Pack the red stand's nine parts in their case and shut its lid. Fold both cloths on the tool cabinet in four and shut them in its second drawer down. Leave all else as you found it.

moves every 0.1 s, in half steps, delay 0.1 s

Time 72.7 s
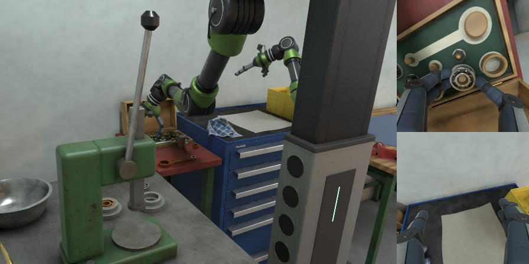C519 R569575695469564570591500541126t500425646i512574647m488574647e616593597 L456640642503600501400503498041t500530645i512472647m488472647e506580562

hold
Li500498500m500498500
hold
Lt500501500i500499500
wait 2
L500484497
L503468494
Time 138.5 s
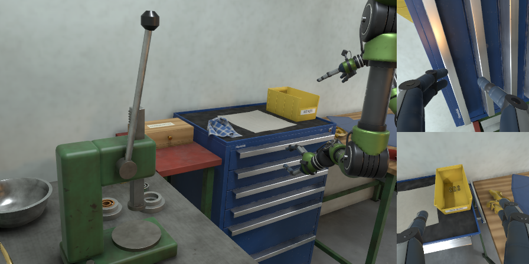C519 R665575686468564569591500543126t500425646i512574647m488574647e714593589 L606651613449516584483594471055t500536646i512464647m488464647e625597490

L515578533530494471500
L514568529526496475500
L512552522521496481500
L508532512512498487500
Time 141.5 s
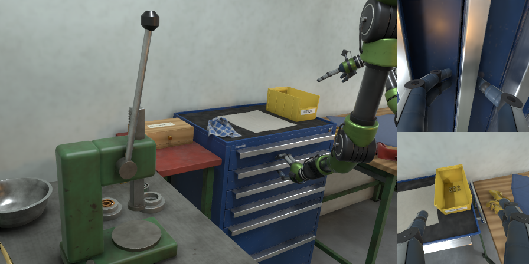C519 R665575687468564569590500543126t500425646i512574647m488574647e714593589 L602666634447504585502600497037t500528646i512473647m488473647e628597516

Lt500495500i500506500m500506500
Lt500495500i500506500m500506500
Lt500495500i500506500m500506500
Lt500495500i500506500m500506500
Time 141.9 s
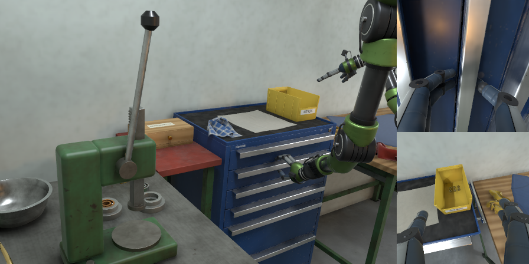C519 R665575687468564569590500543126t500425646i512574647m488574647e714593589 L602666634447504585502600497025t500522646i512479647m488480647e628597516

Lt500495500i500506500m500506500
Lt500495500i500506500m500506500
Lt500500499i500506500m500506500
Lt500501500i500506500m500506500
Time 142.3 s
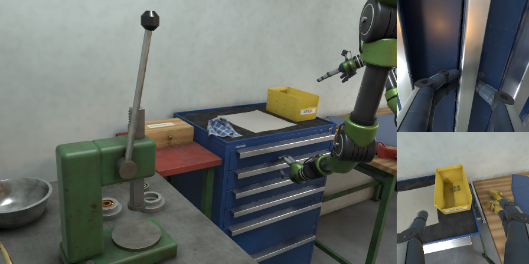C519 R665575687468564569590500543126t500425646i512574647m488574647e714593589 L602666634447504585502600497013t500517646i512486647m488487647e628597516

Lt500495498i500503498m500504498
Lt500485495i500508496m500509496
Lt500476489i500514493m500515492
L500500497t500476488i500517492m500518491
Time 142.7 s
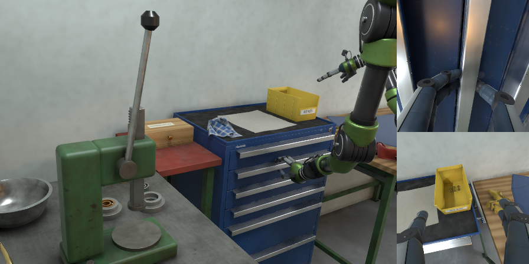C519 R665575686468564569590500543126t500425646i512574647m488574647e714593589 L602665634447503585502600497010t500516645i512489647m488489647e628597516

Lt500478489
Lt500480490
Lt500480491i500517492
Lm500518491
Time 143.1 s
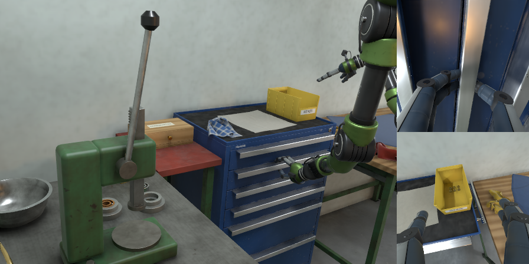C519 R665575687468564569591500543126t500425646i512574647m488574647e714593589 L602666634447502585501600498007t500513644i512489646m488489647e628597516

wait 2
L504498493
L505498488497500497500
L508498486
L509498481
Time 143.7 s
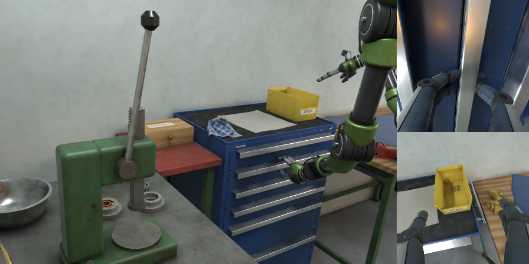C519 R665575687468564569591500543126t500425646i512574647m488574647e714593589 L602666634447502585501600498007t500514644i512489646m488489646e628597516

L511498480
L512498478496500496500
L512498478
hold
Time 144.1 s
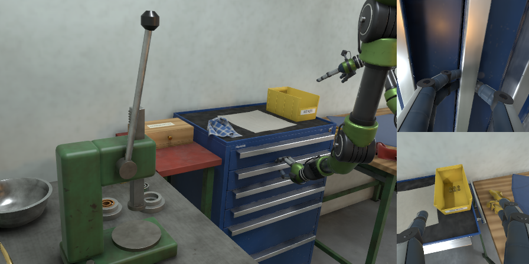C519 R665575687468564569591500543126t500425646i512574647m488574647e714593589 L603666633447503585502600498007t500514644i512489646m488489646e628597514

hold
hold
hold
hold
